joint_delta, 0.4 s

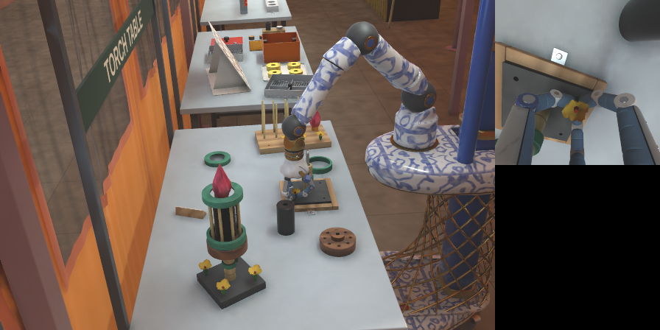R joints -26 40 -5 104 5 36 28, 492 178 36, 1 0 -100, 99 -16 1, 8, tips 0 -13 133, 10 5 132, -10 5 133. Torso joints 529. Base. Camera 618 1648 985, 1 -87 -49, -100 2 -6

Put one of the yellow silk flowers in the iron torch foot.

R500503500501501496502492t500501499i498500499m502499499
